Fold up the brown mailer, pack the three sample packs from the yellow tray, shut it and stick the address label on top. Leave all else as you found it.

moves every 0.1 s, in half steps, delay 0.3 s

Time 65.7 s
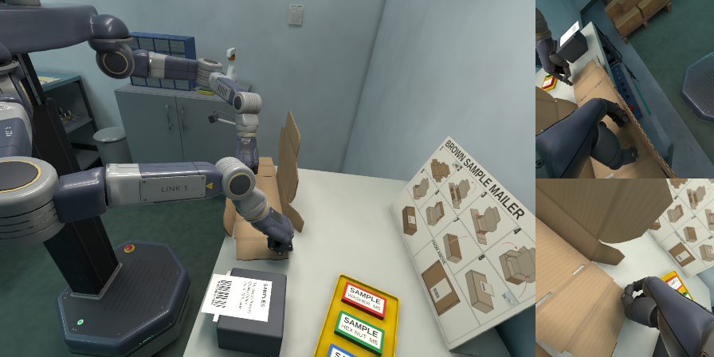C535 R507626356486599498598514511000t532581590i521604625m505540564r490538559l479538554e422559316 L486624431501596527500473596044t515482624i523423625m506424625r490460566l479461559e450561509

R461496494500500506500i503503499e484490487 L494500508
R466498494i503503499 L494500505
R471498496500500503500i502500500 L495498507
R472498498500500503500i501497501 L495498507
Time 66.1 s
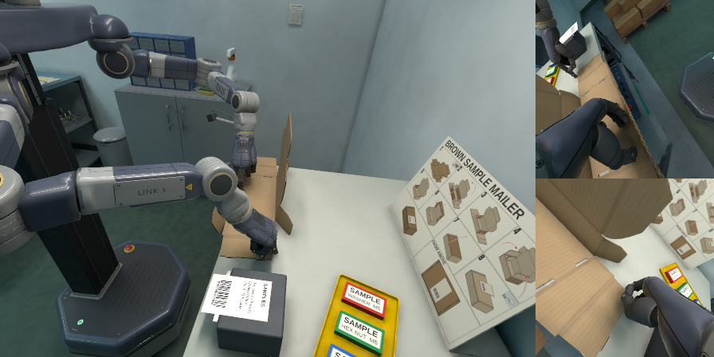C535 R497626354483598498598518511000t532582589i521607624m505540564r490538559l479538554e415559311 L485624433501596527501473596044t515482624i523423625m506424625r490460566l479461559e449561511

Ri499493503
R493498501500500503500i498492503
Ri497492502
Ri497494502
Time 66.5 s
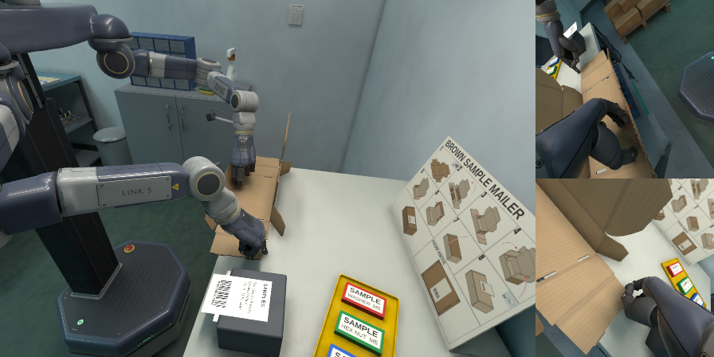C535 R491625353481598498598519511000t532582589i522607624m505540564r490538559l479538554e411558308 L484624434501596527501473596044t515482624i523423625m506424625r490460566l479461559e448562512

Ri499497501
R500496500t499502497i501503499 L500496500t500497500i500504500m500504500
R502476499500498500500i504507498 L513488497500502497500t501495500i500502500m500503500e506488492
R502458499498496501500i505508497 L529480491499504496500t502481497i500509499m500509498r500500498l500500498e513484481
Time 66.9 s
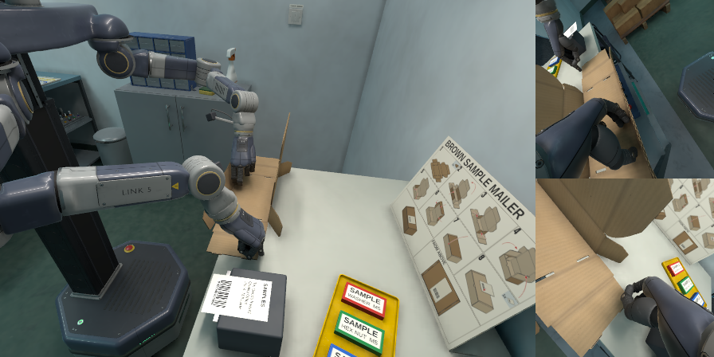C535 R491625353480598498597520511000t532581590i519601626m505540564r490538559l479538554e411558308 L484624434501596527501473596044t515482624i523423625m506424625r490460566l479461559e448562512

R492460499497488503500i502503499 L541484484498508491500t500495499i500502499m500503499r499500500l501500500e517490470
R480472501497478505500i500499500 L546494477500510487500t499504500i501500500m500499500r500500501l500500501
R470482499496470508500 L547500476500512484500i500497501
R465488499495466510500 L544504478498512486500m500498501
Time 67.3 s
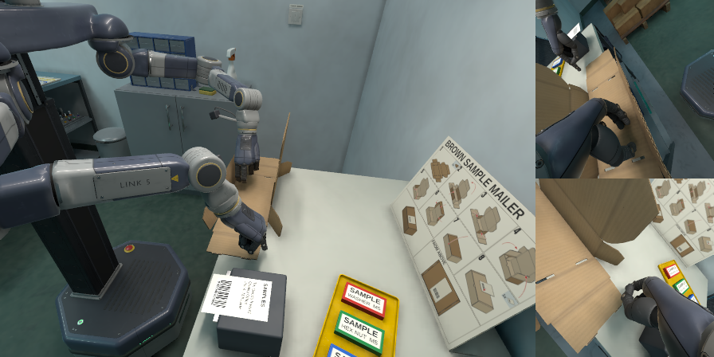C535 R491620353479598496597521513000t532582589i522607624m505540564r490538559l479538554e411555308 L489622433504596527502473596026t516471623i523430625m506430624r490460565l478461558e450560510

R462490498495466510500 L535512486499508490500t500502501
R460490500495468510500e495490497 L523518493
R462490501493466511500e499488498 L509514498
R462490498493466511500e499488498
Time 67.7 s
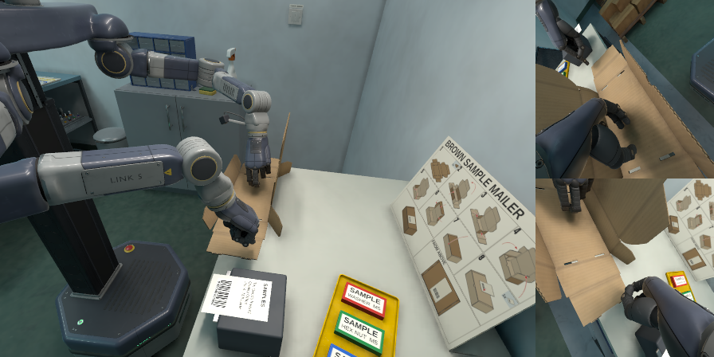C535 R485616352476596488590527534000t532581590i521604625m505540564r490538559l479538554e409553306 L500622428515595525508473596036t515478624i523427625m506427625r490460566l478461560e453560503

R462490498496466511500e499490498 L498500501
R460492500496466511500
R462490501495466510500
R464490501495470510500
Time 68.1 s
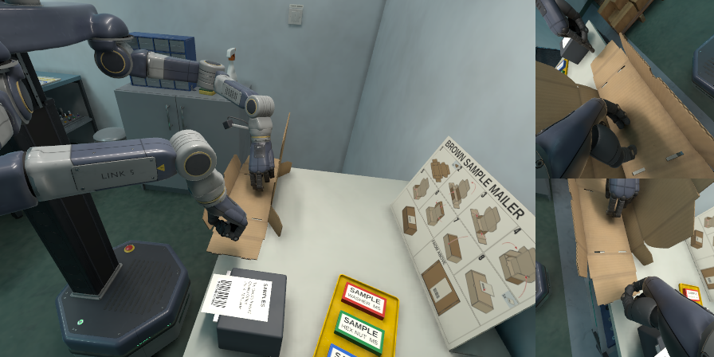C535 R476614351473593477576536554000t532581590i521604625m505540564r490538559l479538554e407550305 L502625427516595526508473596037t515479625i523427625m506427625r490460566l478461560e454561501

R477494501497482505500
hold
hold
hold
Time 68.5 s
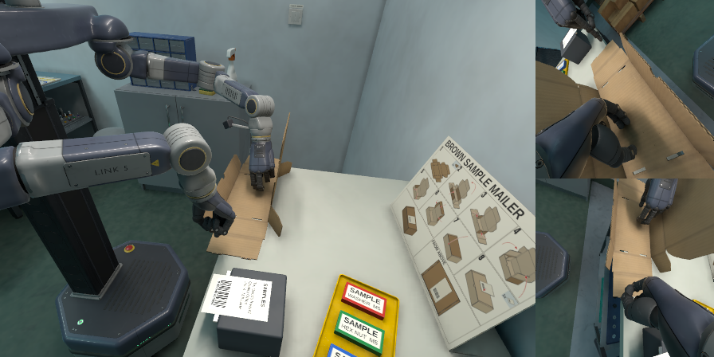C535 R469612351473591467559542569000t532581590i521604625m505540564r490538559l479538554e406549305 L502625427517595526508473596037t515479625i523427625m506427625r490460566l478461560e454562501

Ri502509497
Ri503508497
Ri503508497
Ri502508496
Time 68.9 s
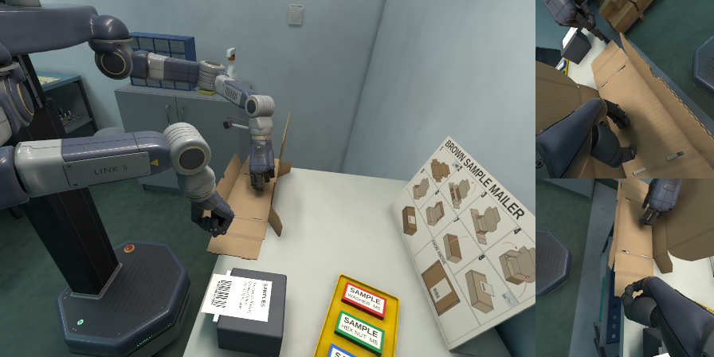C535 R469612351473590467558543569000t532581590i521605625m505540564r490538559l479538554e406549305 L502625427516595526508473596037t515479625i523427625m506427625r490460566l478461560e454562501

Ri502508496
Ri501508496
Ri501507496
Ri501507495
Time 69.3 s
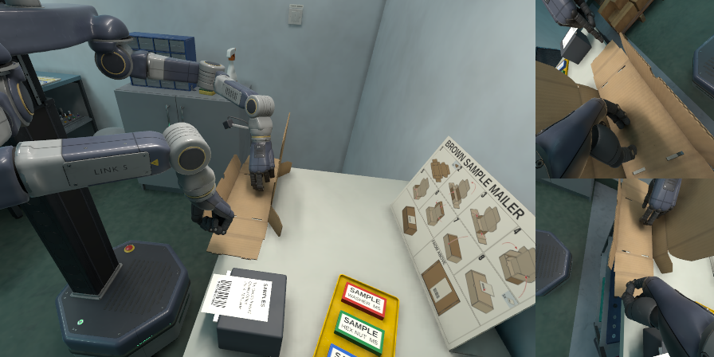C535 R469612351473590467558543569000t531583588i523614621m505540564r490538559l479538554e406549305 L502625427516595526508473596037t515479625i523427625m506427625r490460566l478461560e454562501

Ri501507495
Ri501507495
Ri501507495
Ri500507495
Ri500507495
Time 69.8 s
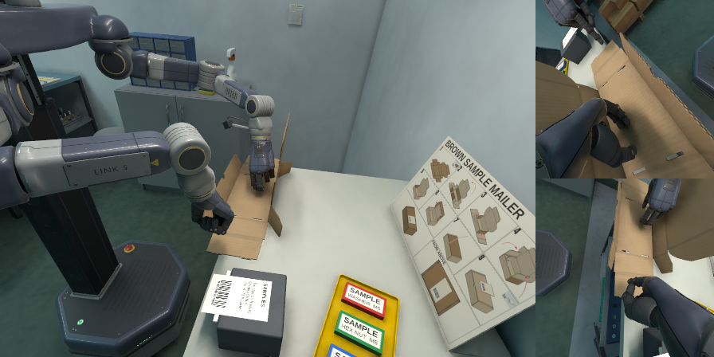C535 R469612351473590467558543569000t531583588i525622616m505540564r490538559l479538554e406549305 L502625427516595526508473596037t515479625i523427625m506427625r490460566l478461560e454562501

Ri500507494 L498504501
Ri501506494 L498510501
Ri501506494 L497514503
Ri501506494 L498518504
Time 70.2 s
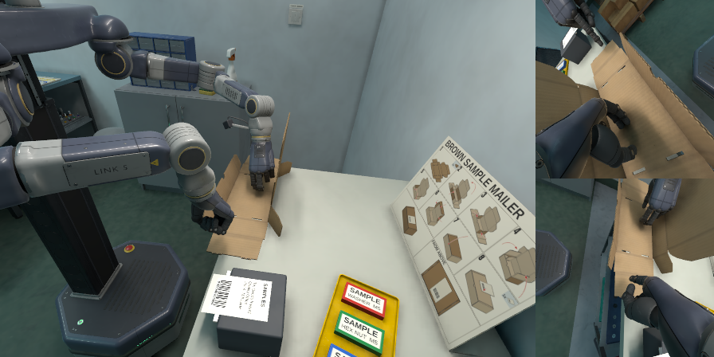C535 R469612351473590467558543569000t531583588i525630611m505540564r490538559l479538554e406549305 L502625427516595526508473596037t515479625i523427625m506427625r490460566l478461560e454562501

R498500501i501506494 L500522506502500499500i501497501
Ri501506494 L499526508i502495501
Ri501506494 L501530510i502493502
R501500502498500501500i500506494 L500534513i502490503
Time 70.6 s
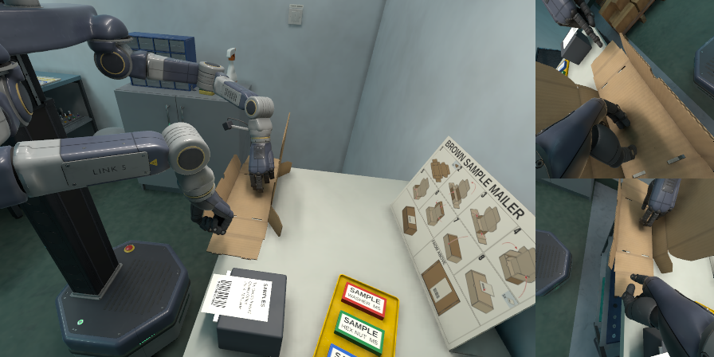C535 R468612350473590467558543569000t531583588i526634608m505540564r490538559l479538554e406549305 L502626426517596524508474596035t515479625i523431624m506427625r490460566l478461560e453563500

Ri500506493 Li502488504
Ri500505493 L500532516i502486504m500496501
R503498503 Li503484504
Ri501504495 Li503482504m500495502
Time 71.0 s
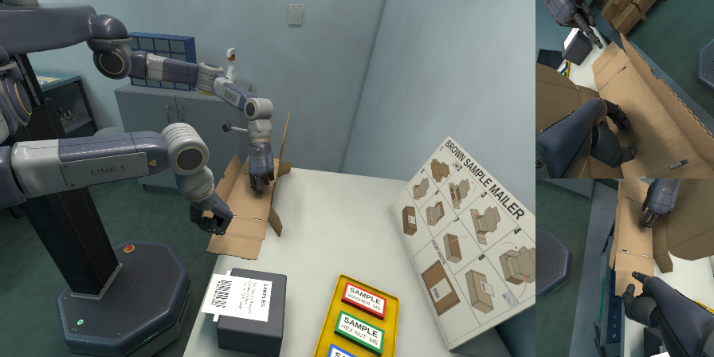C535 R468612350473590467558543569000t531583587i526639602m505540564r490538559l479538554e406549305 L502626425517596523508476597031t515479625i523436623m506430624r490460566l478461560e453564500

R498500507500498500500i501504495 Li503480504
R478506521498494501500 L500536516i503478504m501495502
R459514535498492501500e492498496 L500540516i503477504m501495502
R449520536500496500500i500501499 Li503475504m500494502
R445524528503500497500 L500542516i503474504m500494502
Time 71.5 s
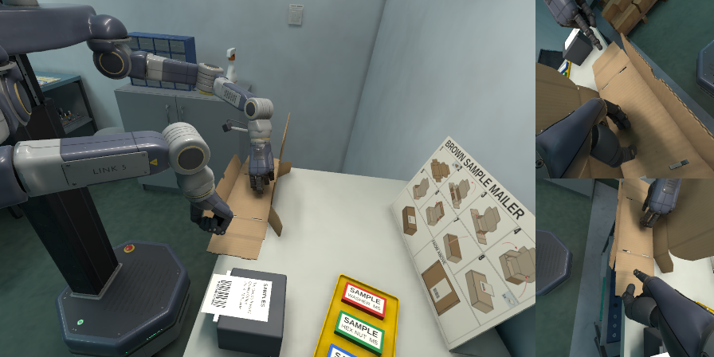C535 R468612351473590466558543570000t531583587i527644597m505540564r490538559l479538554e406549305 L502626425517596523508476597032t515479625i523435623m506429625r490460566l478461560e453564500

R443528522509508495500 Li503473503
R447530521512514492500 Li504472503m500494502
R452530527511514491500i501502497e450522487 Li504471502
R459526535509514492500i502503495 Li504470502
